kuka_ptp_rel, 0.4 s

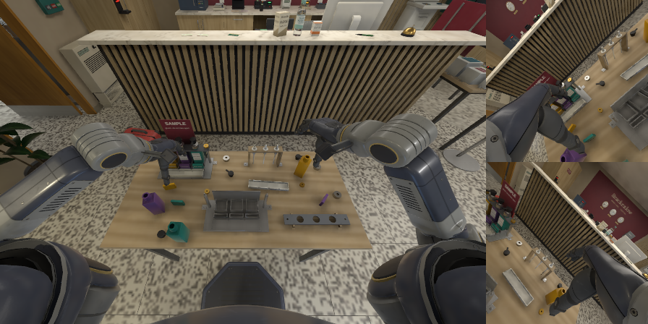R joints 63 61 -59 128 54 -87 26, 450 -197 362, 24 5 -97, 93 29 24, 96, tips 15 -12 123, 24 105 124, 6 106 125, -10 40 66, -22 39 60. L joints 72 75 -77 127 61 -81 40, 420 222 301, 0 0 -100, -99 17 0, 96, tips 15 12 123, 24 -105 124, 6 -106 125, -10 -40 66, -22 -39 60. Torso joints 651. Base. Head 0 52. Camera 108 0 725, 61 0 -79, 0 -100 0

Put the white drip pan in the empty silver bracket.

R: PTP_REL {A1 5.44, A2 9.81, A3 -12.93, A4 -1.19, A5 4.59, A6 4.42, A7 10.14}
L: PTP_REL {A1 -0.09, A2 0.19, A3 0.30, A4 -0.04, A5 0.30, A6 -0.15, A7 0.02}
SET_torso({t1 -1.4})
